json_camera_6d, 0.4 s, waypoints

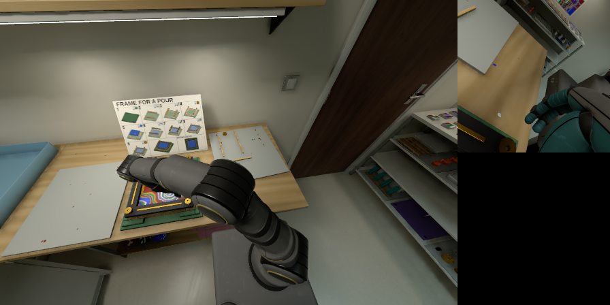R -161 164 575, 0 66 75, 100 6 -5, 37, tips 12 14 104, 20 64 105, 5 64 105. Base. Head -9 49. Camera 654, 0 -66 -75
{"arm": {"position": [-0.161, 0.164, 0.575], "rotation": [0.078, -0.752, 0.655, 0.997, 0.058, -0.051], "gripper": 0.037, "thumb": [0.012, 0.014, 0.104], "index": [0.020, 0.064, 0.105], "middle": [0.005, 0.064, 0.105]}, "base": [0.000, 0.000, 0.000], "head": [-0.150, 0.850]}

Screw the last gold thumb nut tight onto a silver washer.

{"arm": {"position": [-0.162, 0.157, 0.567], "rotation": [0.077, -0.751, 0.656, 0.997, 0.056, -0.052], "gripper": 0.037, "thumb": [0.012, 0.014, 0.104], "index": [0.020, 0.064, 0.105], "middle": [0.005, 0.064, 0.105]}, "base": [0.000, 0.000, 0.000], "head": [-0.149, 0.848]}
